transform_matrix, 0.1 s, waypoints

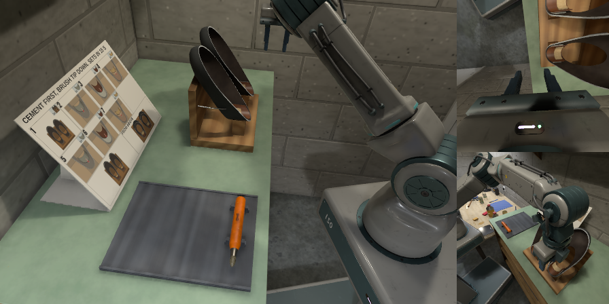R 158 -610 254, -1 1 -100, 95 -31 -1, 46. Camera 501 311 665, -17 -73 -66, -98 19 4
matrix: 0.308 0.951 -0.006 0.158 0.951 -0.308 0.008 -0.610 0.006 -0.008 -1.000 0.254; gripper: 0.046

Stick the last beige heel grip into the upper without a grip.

done
